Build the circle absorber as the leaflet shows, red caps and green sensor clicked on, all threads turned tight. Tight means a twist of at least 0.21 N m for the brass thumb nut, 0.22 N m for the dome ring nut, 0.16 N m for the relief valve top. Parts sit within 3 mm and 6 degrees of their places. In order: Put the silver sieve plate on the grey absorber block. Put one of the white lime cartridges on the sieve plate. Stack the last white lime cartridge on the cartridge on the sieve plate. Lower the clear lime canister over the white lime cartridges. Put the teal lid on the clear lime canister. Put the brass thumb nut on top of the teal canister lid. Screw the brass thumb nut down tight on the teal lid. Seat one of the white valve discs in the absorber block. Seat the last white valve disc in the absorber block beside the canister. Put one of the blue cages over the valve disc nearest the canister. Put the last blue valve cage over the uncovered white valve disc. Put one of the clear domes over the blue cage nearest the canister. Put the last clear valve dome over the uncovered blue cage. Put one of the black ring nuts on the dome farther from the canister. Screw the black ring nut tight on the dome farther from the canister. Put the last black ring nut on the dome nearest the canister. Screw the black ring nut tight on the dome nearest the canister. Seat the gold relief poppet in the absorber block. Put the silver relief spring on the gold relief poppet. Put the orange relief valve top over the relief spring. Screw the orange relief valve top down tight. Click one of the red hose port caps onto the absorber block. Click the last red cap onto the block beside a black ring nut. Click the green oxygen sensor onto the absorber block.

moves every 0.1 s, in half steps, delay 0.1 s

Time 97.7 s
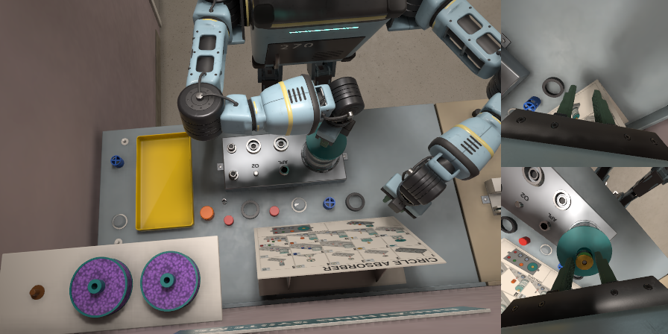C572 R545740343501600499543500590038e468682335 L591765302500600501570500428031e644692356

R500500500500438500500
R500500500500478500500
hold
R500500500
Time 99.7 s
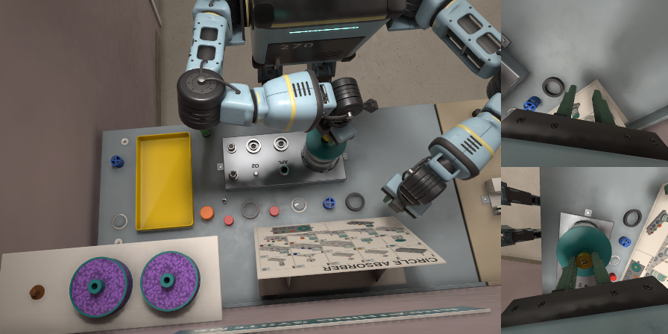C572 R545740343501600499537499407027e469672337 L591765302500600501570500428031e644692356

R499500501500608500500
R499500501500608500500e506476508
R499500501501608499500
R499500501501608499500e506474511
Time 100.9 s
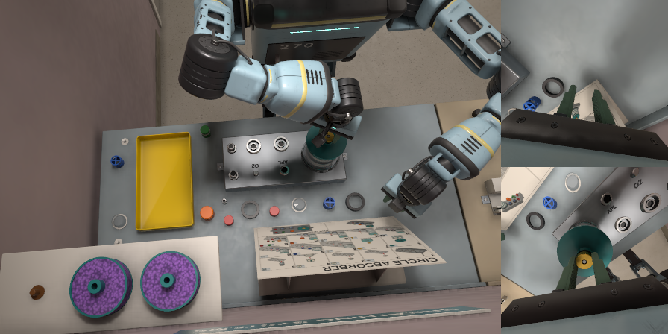C572 R545740343501600500413501549027e474655345 L591765302500600501570500428031e644692356

R497502500500592500511e514468520
R497502500500516500500
R500500500499434499500
R500500500500396500500e482534478
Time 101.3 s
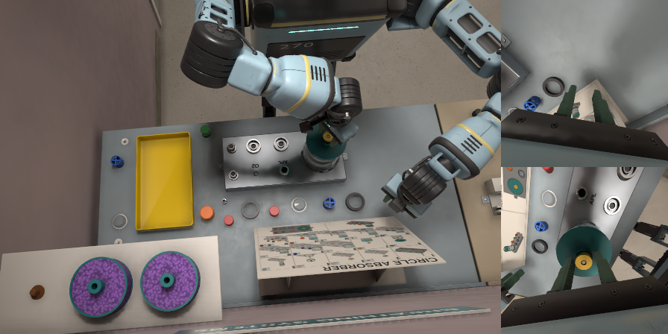C572 R545740343501600500435501576038e476650348 L591765302500600500570500428031e644692356

R500498500499390501500
R500500500499390501500e485532481
R500498500500390500500
R500500500500392500500e486528485
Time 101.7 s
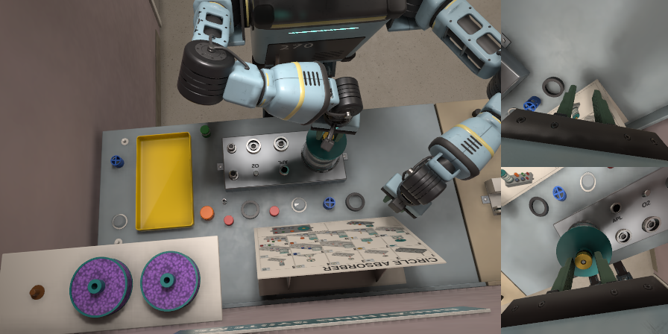C572 R545740343501600499400501502038e473657343 L591765302500600500570500428031e644692356

R501502499500392500500
R501500499499390501500e495528488
R500502500499390501500
R499500501500390503500e495524490
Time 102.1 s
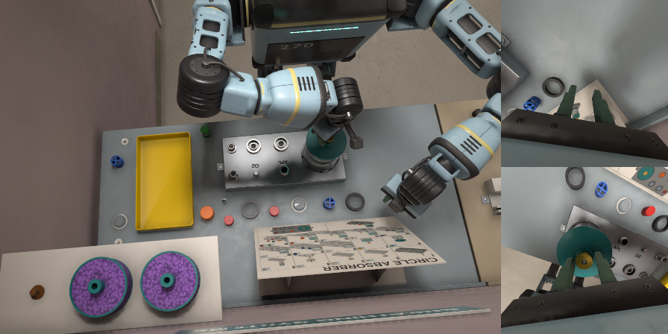C572 R545740343501600499431500428038e471664340 L591765302500600501570500428031e644692356

R500500500500392503500
R501500499500392500500e497524492
R500500500500390500500
R500500500500390500500e497518495
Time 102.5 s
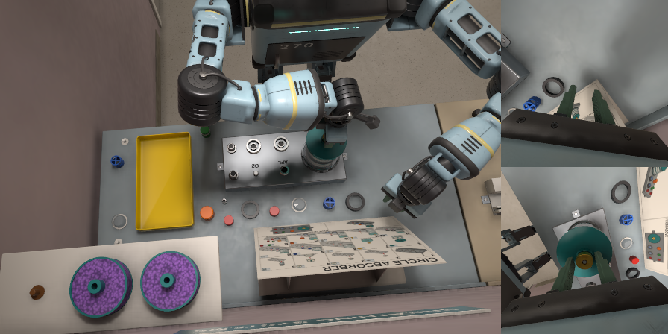C572 R545740343501600499507499400038e469670338 L591765302500600501570500428031e644692356

R500502500500390500500
R500500500499392501500
R500500500499392501500e500518494
R500500500499390501500
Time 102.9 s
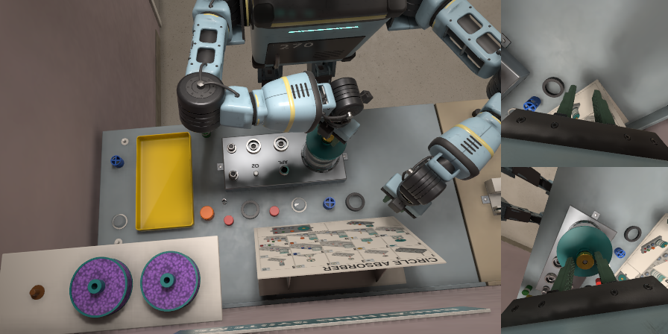C572 R545740343501600499578499438038e469675337 L591765302500600501570500428031e643692356

R500500500500404500483
R500498500500478500500e500502500
R500500500500556500500
R499500501500592500500e503480505
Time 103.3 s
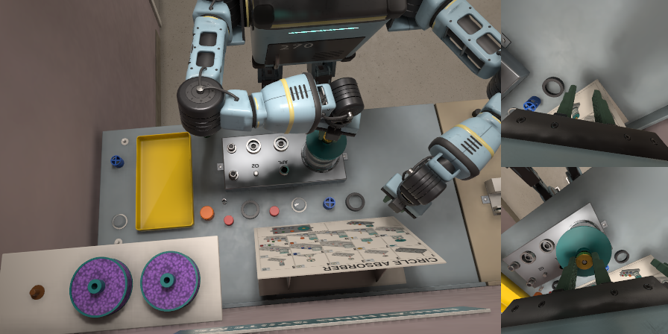C572 R545740343501600499596499472027e468678336 L591765302500600501570500428031e644692356

R499500501500598500500
R499500501501598499500e500480506
R499500501501598499500
R499500501500598500500
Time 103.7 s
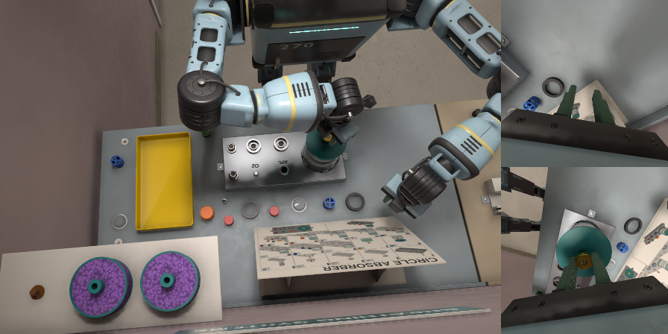C572 R545740343501600499552499415027e469674337 L591765302500600501570500428031e644692356

R499500501500598500500e505478507
R499500501501598499500
R499500501501598499500e503476508
R499502501501598499500
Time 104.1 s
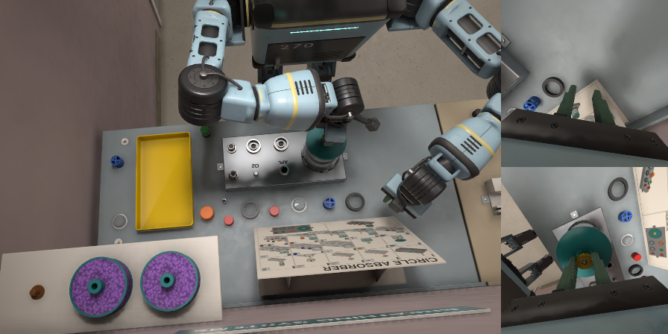C572 R545740343501600499480500402027e470670338 L591765302500600501570500428031e644692356

R499502501500598500500
R499502501500596500500e505476510
R499502501500594500500
R499502501501580499500
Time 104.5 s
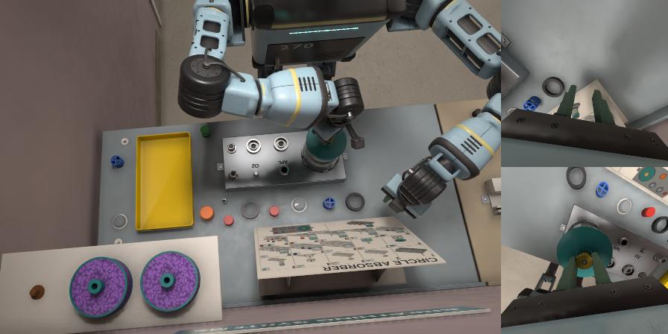C572 R545740343500600499419500441027e471664340 L591765302500600501570500428031e644693356

R499502501501564499500e503482508
R499502501500556500500
R499500501500554500500
R497500500500554500500
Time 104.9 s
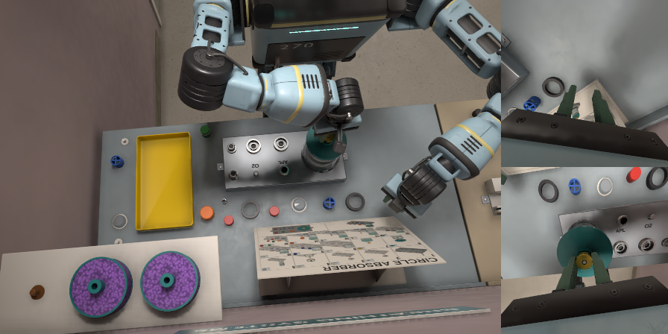C572 R545740343500600500401500486027e472660342 L591765302500600501570500428031e644692356

R497500500499554499500
R497500500499554499500e506480511
R497500500500554500500
R497500500500554500500
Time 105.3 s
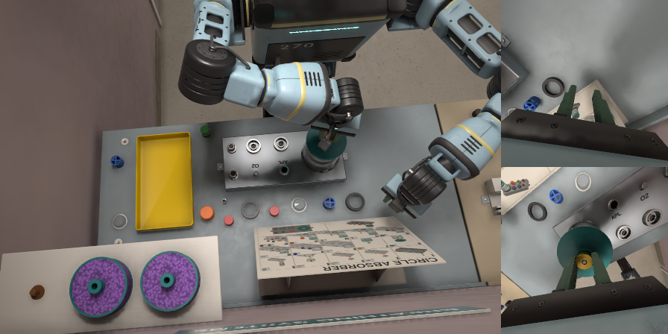C572 R545740343501600499404501527027e473657344 L591765302500600501570500428031e644692356

R497500500500552500500
R497500500500532500500
hold
hold
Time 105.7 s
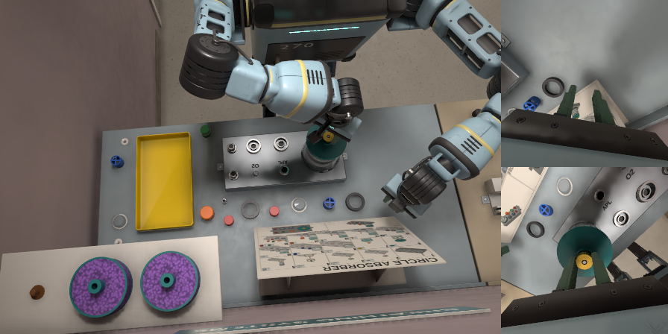C572 R545740343500600499416501554027e474655345 L591765302500600501570500428031e644692356

R497500500500520500500e502488507
R497500500500538500500
R497500500500544500500
R497500500500546500500
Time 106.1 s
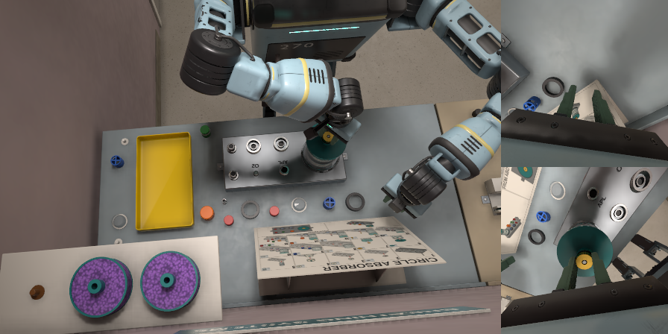C572 R545740343500600499428501569027e475653346 L591765302500600501570500428031e644692356

R497500500500546500500
R497500500500542500500e505482512
R497500500500526500500
hold
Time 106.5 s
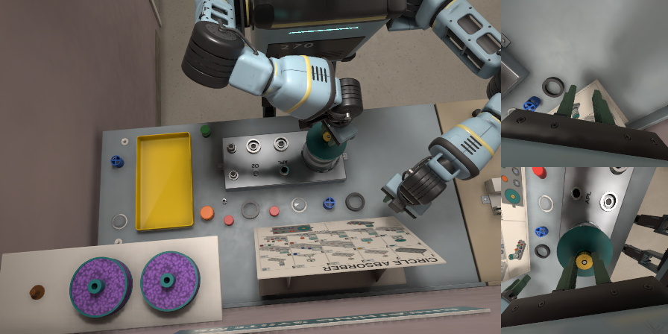C572 R545740343500600500453501588027e477650348 L591765302500600501570500428031e644692356

hold
R500500500500500500500
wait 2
L500502500
hold
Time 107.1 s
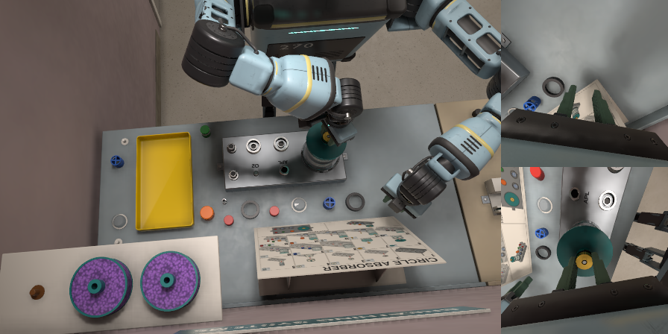C572 R545740343501600500454501589027e477650348 L591765302500600501570500428031e644692356

R500500500500476500511
R500500500500434500500
R499500499500408500500e485528481
R499500499500400500500
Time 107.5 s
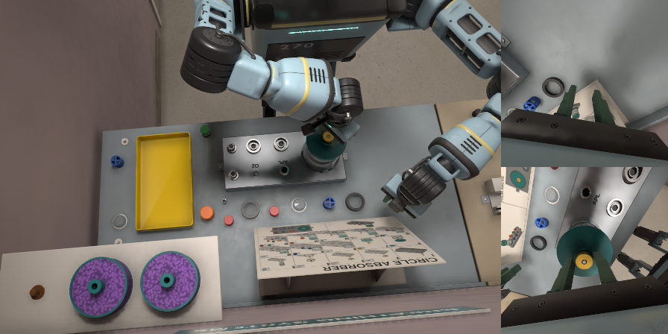C572 R545740343501600500428501570038e476652347 L591765302500600501570500428031e644693356

R500500500500398500500
R500502500500398500500e489528485
R500500500500398500500
R501498501499398501500
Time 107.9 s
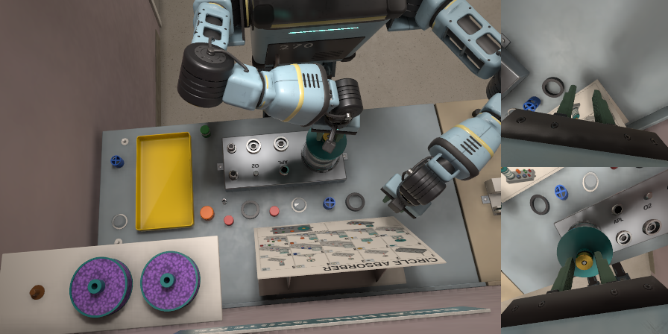C572 R545740343501600500400501499038e473659343 L591765302500600501570500428031e644693356

R500500500499398501500
R500500500501398501500e494524489
R500500500501398501500
R501500499500398500500
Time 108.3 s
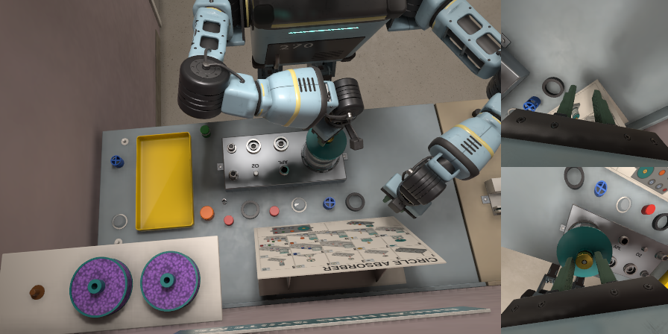C572 R545740343501600500429500429038e471665340 L591765302500600501570500428031e644693356

R500502500500434500483
R500500500500498500500e501496501
R500500500500540500500e505480507
R500500500500554500500
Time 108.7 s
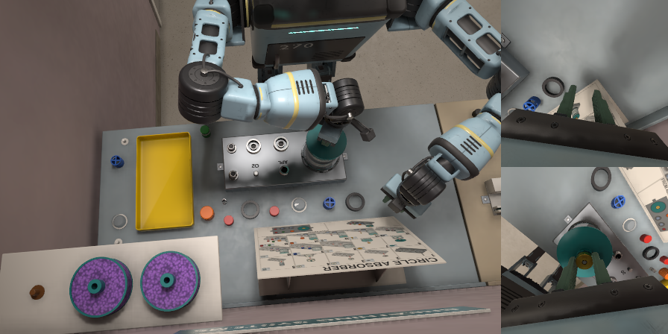C572 R545740343501600500453500412028e470668339 L591765302500600501570500428031e644693356

R500500500500494500500
R500500500500470500491
hold
R500500500
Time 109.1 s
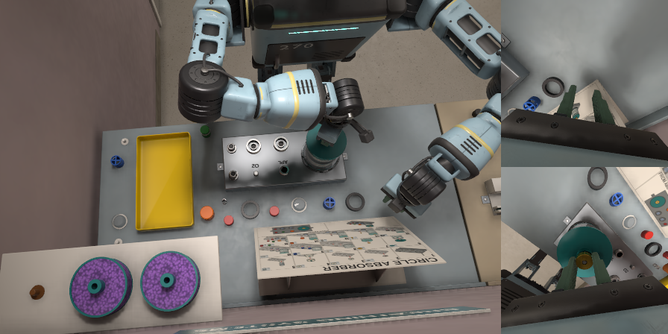C572 R545740343501600500451500413028e470668339 L591765302500600501570500428031e644693356

hold
R500500500500502500500
R500500500500520500500
R500500500500542500500
R500500500500494500500
hold
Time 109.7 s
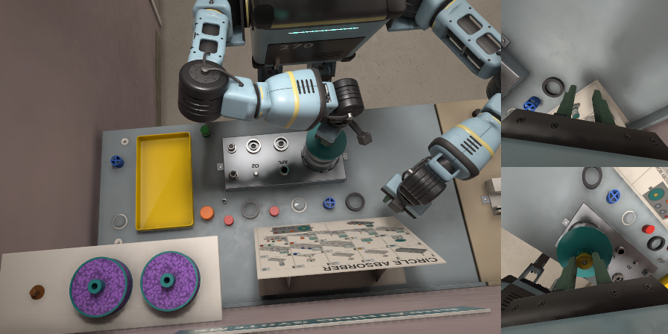C572 R545740343501600500440500420029e470667339 L591765302500600501570500428031e644693356

hold
hold
hold
hold
R500500500500502500500
R500500500500504500500
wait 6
R500500500500504500510
